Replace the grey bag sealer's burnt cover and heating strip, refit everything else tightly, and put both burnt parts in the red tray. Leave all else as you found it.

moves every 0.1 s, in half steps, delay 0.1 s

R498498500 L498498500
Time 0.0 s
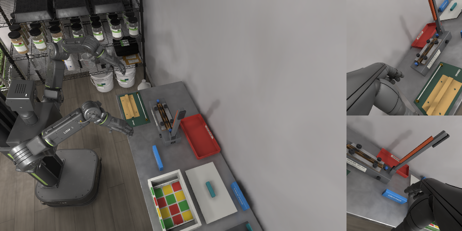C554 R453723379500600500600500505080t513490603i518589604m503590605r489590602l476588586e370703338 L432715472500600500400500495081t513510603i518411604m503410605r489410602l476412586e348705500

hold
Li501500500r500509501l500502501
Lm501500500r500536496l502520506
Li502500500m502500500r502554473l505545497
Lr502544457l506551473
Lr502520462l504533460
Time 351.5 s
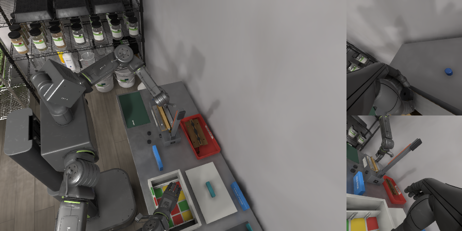C554 R511738309517589542535455582080t513489603i518589604m503589605r489590602l476588586e430712240 L507764454500600500484500401020t513477604i520445605m506444606r491466555l482467550e448680466

Lt500498499i500500499m500504498
Lt501490497i499504498m499508497r500500498l500500499
Lt501481493i498508497m499511495l501500498
Lt501479492i498510497m499511495r500500497
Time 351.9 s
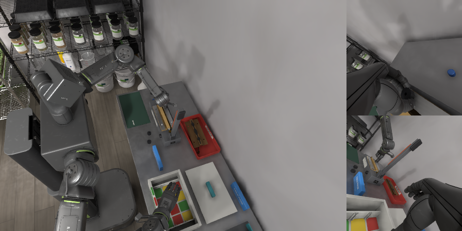C554 R510737309517589541535455582080t513489603i518589604m503589605r489590602l476588586e430712240 L507764454500600500486500401018t513476604i520447605m505445605r491466555l482467549e449679464

Lt501479492m500512495l501499498
Lt501480493r500500498l501500498
Lr500500498l500500498
Lr500500498l500500498
hold
L496498502500530500500r500500498l500499498
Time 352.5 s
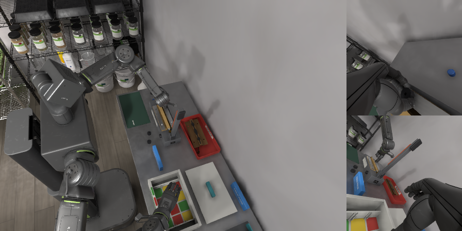C554 R510737309517589542535455582080t513489603i518589604m503589605r489590602l476588586e430712240 L507764454500600500486500401016t514475604i519447605m506446605r492466551l482467546e449679464

L496498502500578500500
L494498500500622500500e424510572
L494498498497644500500t499479492i499509497m499511496r500499498l500499499e390546596
L494498500498650499500e372572598
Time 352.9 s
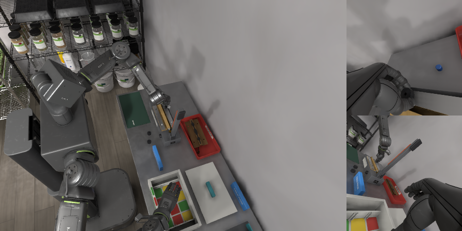C554 R510737309517589542535455582080t513489603i518589604m503589605r489590602l476588586e430712240 L507764454499600500445500417016t514475604i519447605m506446605r492466549l482466544e444678470

L493498502498652499500
L495498503500640497500e412534548
L495498503500620497500
L496498502500602497500t499481493m499512495r500499499
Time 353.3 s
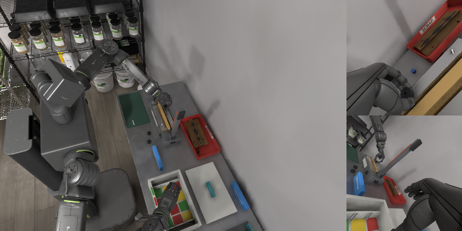C554 R510737309517589542535455582080t513489603i518589604m503589605r489590602l476588586e430712240 L506764454498600500401498486016t514474604i520446605m506445606r492465548l482465543e425686483

L496498505500592497500e492498504
L496498505500588497500
L498498506498588499500
L499498504498590499500
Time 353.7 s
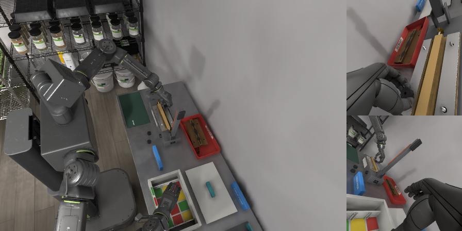C554 R510737309517589542535455582080t513489603i518589604m503589605r489590602l476588586e430711240 L506764454499600501408498539016t514474604i520446605m505445606r492465547l482465543e422687484

L499498504497606500500
L499498504497626500500
L499498504496644499500e587548453
L500498503496648499500t498485494i499509497m500511495r500499500
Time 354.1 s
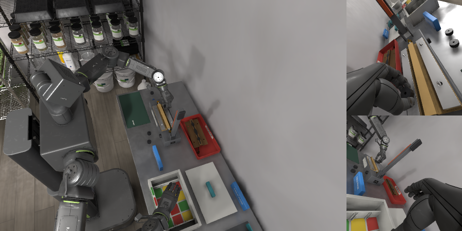C554 R510737309517589542535455582080t513489603i518589604m503589605r489590602l476588586e430711240 L506764454499600502448498585016t514474604i520446605m505445606r492465547l482465543e425696483

L499498502496612499500t499494498i499504499m500505498
L499498502497564500500t500501500i499500500m500501500r500501500
Lt500501500i500499500m500499500r500501500
L496498502500502500500t499501500i500498500m500498500
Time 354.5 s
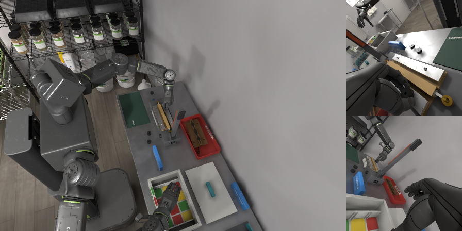C554 R510737309517589542535455582080t513489603i518589604m503589605r489590602l476588586e430711240 L507764454500600500505500600019t515476604i520445605m505444606r492465547l482465543e439701475

L496498502500462500500t499502500i500498500m500498500
L497500500501416498500t499505500i500496500m500496500e431486547
L496500502501376498500t499505500i500495500m500496499r500502502l500501503
L494498500500358500500t499504500r500501505e411456553
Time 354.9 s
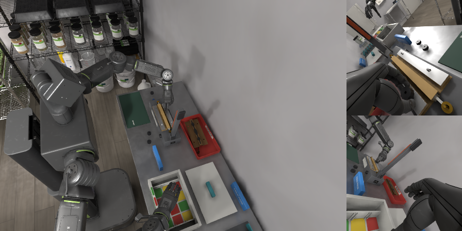C554 R510737309517589542535455582080t513489603i518589604m503589605r489590602l476588586e430711240 L507764455500600501479499598026t514479604i520441605m505440606r492465547l482465543e435701477

L496496499497366497500i500499500r500501504l501502503
L498496496497386497500l501502503
L497496495498402496500t499501500r500499503
L497496495498410499500r500499503
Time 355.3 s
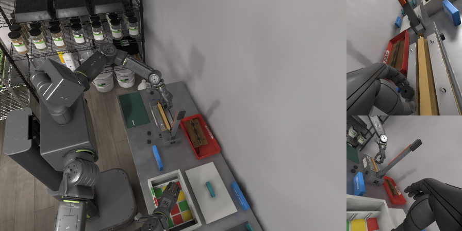C554 R510737310517589541535455582080t513489603i518589604m503589605r489590602l476588586e430712240 L506764455499600501418498558030t513482604i520439605m505438605r492467552l482468547e423693484

L497496495498412499500l500500501
L498498496497414497500r500500502
L498498499500410497500t501501501l500500501
L500498500500392497500
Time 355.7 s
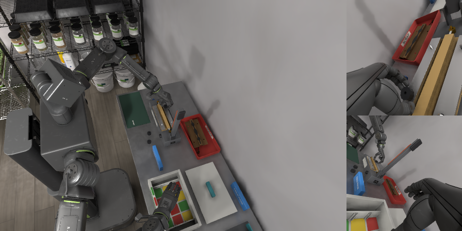C554 R510737309517589542535455582080t513489603i518589604m503589605r489590602l476588586e430712240 L506764454499600500401499511029t511480603i520439605m505438605r492466555l482468549e422685484

L500498500501370498500t503504501l500499501e548526480
L500498500501356498500
L500498500501358498500t502500501i500503500m500502500e594504448
L498498499501398498500t500497500i500508500m500508500
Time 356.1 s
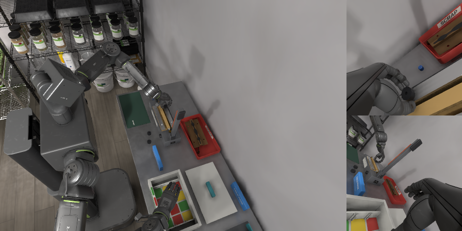C554 R510737310517589541535455582080t513489603i518589604m503589605r489590602l476588586e430712240 L506764454499600499418499442030t513481604i520439605m505438605r492466555l482467550e428689482

L497500500503444500500i500508500m500511500e547486469
L496500502t500495500m500505500
Lt500496500i500501500m500499500
Lt500500499i500502500m500502499
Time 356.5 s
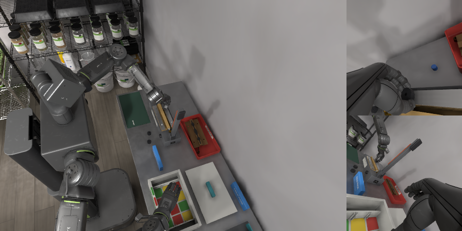C554 R510737309517589541535455582080t513489603i518589604m503589605r489590602l476588586e430711240 L507764454500600500442500418020t513477605i520446606m506444606r492466555l482467550e437688476

Lt500493498i499506499m499507498r500500499l500500499
Lt501485495i498511497m499511496r500500497l500500498
Lt502480493i498512495m499513495l501500498
Lt502480493l501500498
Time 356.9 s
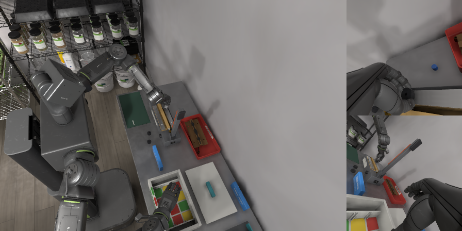C554 R510737309517589542535455582080t513489603i518589604m503589605r489590602l476588586e430712240 L507764454500600500442500418017t513476604i520447606m505446605r492466553l482467549e437688476

Lt502479493i498511496r500500498l501499498
Lr500500498
L497498500500510500500t502475490i497514495m500514494r500500498l500500498
L496500502500552500500t504467483i496519492m500518491r499500498l500500498
L494500500500598500500t504466483i496520492m500519491r499500498
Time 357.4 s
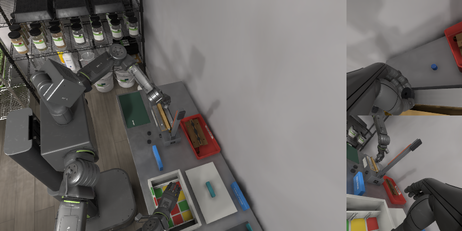C554 R510737309517589542535455582080t513489603i518589604m503589605r489590602l476588586e430712240 L507764454499600500440500420016t513475604i520447605m505446605r492466551l483466546e437688476

L493500502500632500500r500500498l500500498
L492500501498642499500t503467483i498519492r500499498l500499498
L492500501498628499500t503468485i498517493m494517492
L493500502498608499500t502472487i499516494m495516493
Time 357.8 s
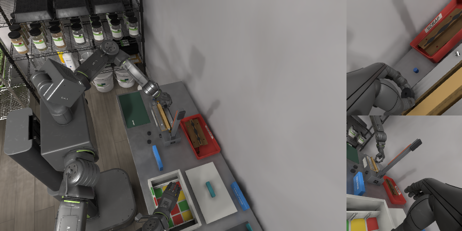C554 R510737309517589542535455582080t513489603i518589604m503589605r489590602l476588586e430712240 L507764454499600500402499479016t514475604i519447605m509446605r492465548l482466543e426687483

L495500503498590499500t501475489r500499499e490484502
L498500506498584499500t500476490m501515493e495512503
L498500506500584497500t500477490i497515494e487552510
Re504502501 L498500506498586499500i497514495e489580509
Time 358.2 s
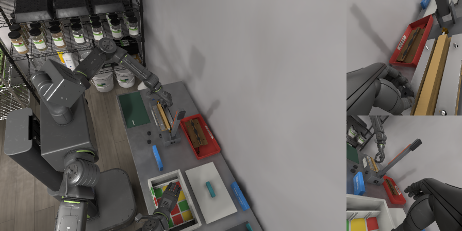C554 R510737309517589542535455582080t513489603i518589604m503589605r489590602l476588586e430712240 L506764454499600501405499533015t514474604i521448605m505446605r492464547l482465543e423685484

L498500506498592499500t499477491m499514494
L499500507499610502500
L500500506498618499500
L499498504496592499500
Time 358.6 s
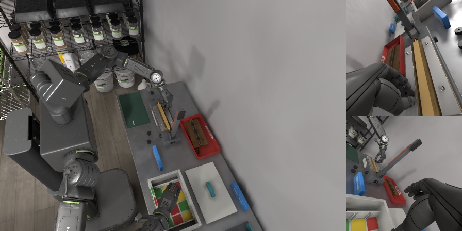C554 R510737309517589542535455582080t513489603i518589604m503589605r489590602l476588586e430712240 L506764454499600502437498578015t515474604i521447606m505446605r492464547l482465543e423697484

hold
hold
Lt497478490
hold
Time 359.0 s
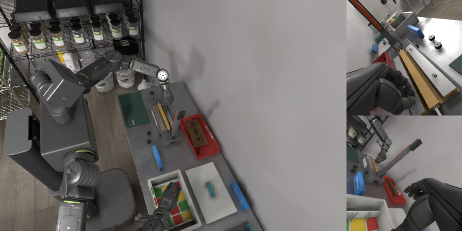C554 R510737309517589542535455582080t513489603i518589604m503589605r489590602l476588586e430712240 L507764454500600500464500593015t515474604i521447606m505446605r492464547l482465543e429701481

hold
L499500504501530498500t497476490i497515494m500515494
L500500503501560498500i497516494
L500500503500578500500t497475489m499516493e569504456
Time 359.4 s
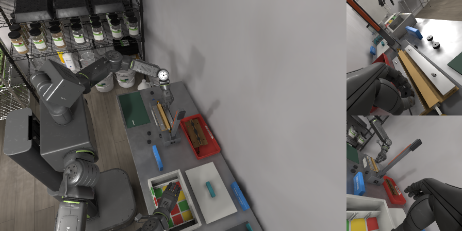C554 R510737309517589542535455582080t513489603i518589604m503589605r489590602l476588586e430712240 L506764454500600500471500596015t515474604i521447606m506446605r492464547l482465543e430702481

L502500501499578502500e575490448
L500500503499564502500t497485495i498509497m499509497e571466450
L499498502500540500500t499497500i500502500m501501500
Lt500501500i500499500m501499500
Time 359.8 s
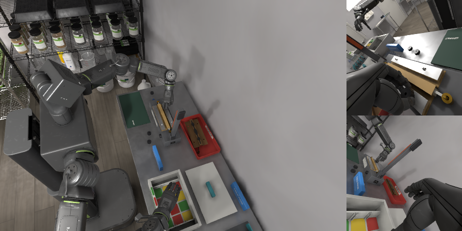C554 R510737309517589541535455582080t513489603i518589604m503589605r489590602l476588586e430712240 L507764454500600499512501599016t515475604i521447606m505446605r492464547l482465543e441701473

Lt499501500i500499500m501498500
Lt498502500i500498500m501498500
L496500502t498502500i500498500m501497500
Lt498507500i499493499m500494500r500500501l500500501
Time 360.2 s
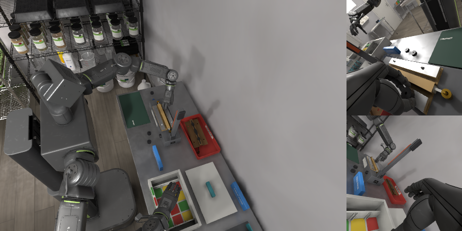C554 R510737309517589541535455582080t513489603i518589604m503589605r489590602l476588586e430712240 L507764454500600500517500599021t515477604i521444606m506443606r492464547l482465543e444698472

Lt498505500i499494499m499495499r500501503l500501503
Li499496499m499497499r500503504l501502504
Lm499500500r500501505l500501504
Li500501500
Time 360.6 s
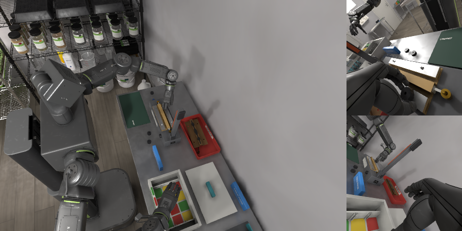C554 R510737309517589542535455582080t513489603i518589604m503589605r489590602l476588586e430712240 L507764454500600500517500599031t513482604i520438605m506438605r492466551l482467546e443698472

Lr500500502l500500502
Lr500500502
L497486500500496500500l500500501
L496460502500488500500r500500502l500500501e487472512
L489444517500466500500e460462532
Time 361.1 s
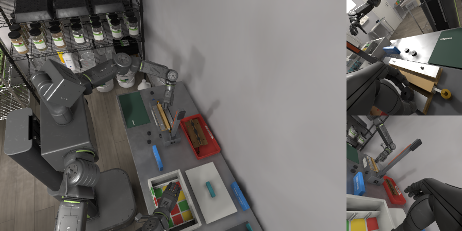C554 R510737309517589542535455582080t513489603i518589604m503589605r489590602l476588586e430712240 L507764454500600500516500599031t513482604i520439605m505439606r492466554l482467549e443698472

L471454546500432500500e418458556
L455480575500402500500l501500501
L444510594500386500500
L440530601498380499500e361496558
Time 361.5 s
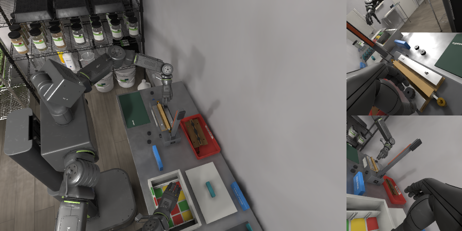C554 R510737309517589542535455582080t513489603i518589604m503589605r489590602l476588586e430712240 L504756460500600501485499599031t513482604i520439605m505439606r492466555l482467550e432691480

L439538603498380499500
L440540601498378499500
L439540600501378498500e384508522
L441540597501382498500e399516514
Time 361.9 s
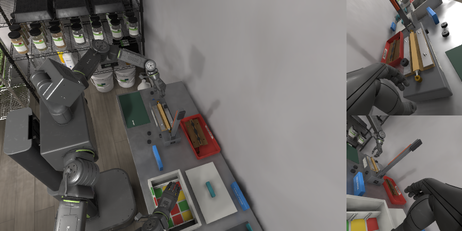C554 R510737310517589541535455582080t513489603i518589604m503589605r489590602l476588586e430712240 L494762478499600500424499565031t513482604i520439605m505439606r492466555l483467550e410691488

Re504504501 L445538590501388498500e418522507
L457538576500404497500e445518500
L469538555500426497500e469518500
L482534534501452498500e488516498
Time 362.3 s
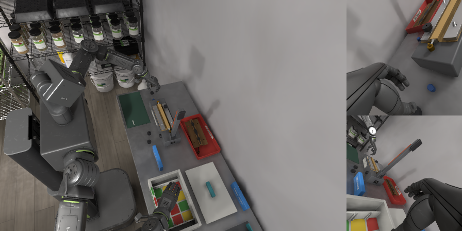C554 R510737310517589541535455582080t513489603i518589604m503589605r489590602l476588586e430712240 L484769493500600500400500505031t513482604i520439605m505439606r492466555l483467550e395694490

L491522516
hold
L497502500500498500500
hold
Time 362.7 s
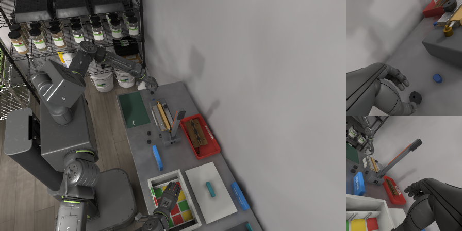C554 R510737310517589541535455582080t513489603i518589604m503589605r489590602l476588586e430713240 L482774498500600500401500484031t513482604i520439605m505439606r492466555l483467550e393696490

hold
hold
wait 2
L500518500
L502536501
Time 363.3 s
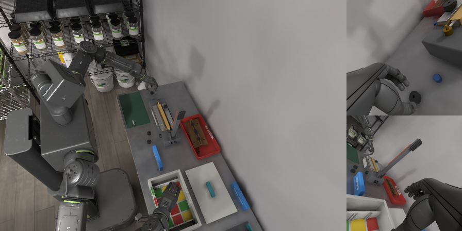C554 R510737310517589541535455582080t513489603i518589604m503589605r489590602l476588586e430713240 L482774498500600500401500484031t513482604i520439605m505439606r492466555l483467550e393696490

L502546501
L500542500t500498500i500502500m500503499
L498526499500498500500t500492500i500508500m500509499
L497512500t500490500i500510500m500505500
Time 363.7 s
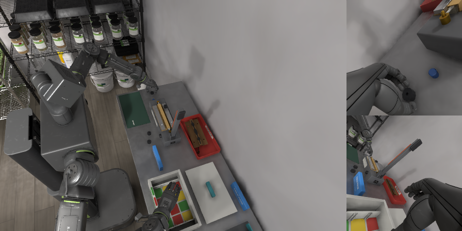C554 R510737310517589541535455582080t513489603i518589604m503589605r489590602l476588586e430713240 L483781498500600500401500484028t513481604i520440605m505440605r492466555l483467550e396698490

Lt500496500i500504500m500504500
Lt500501500i499500500m501500500
Lt501492498i499503499m500504499r500500499l500500499
Lt502483495i499508498m500508497r500500497l500500498
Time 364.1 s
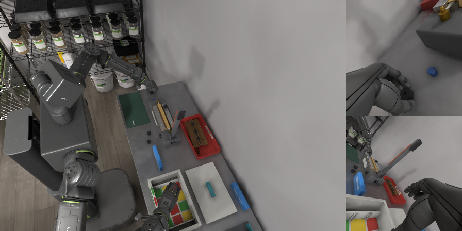C554 R510737310517589541535455582080t513489603i518589604m503589605r489590602l476588586e430713240 L482782498500600500401500483021t513478605i520445605m506445605r492466555l483467550e397698490

Lt502478493i499510497m499510496
Ll500500498
Lt502479492i498511496m499511495r500500498l500500498
Lr500500498
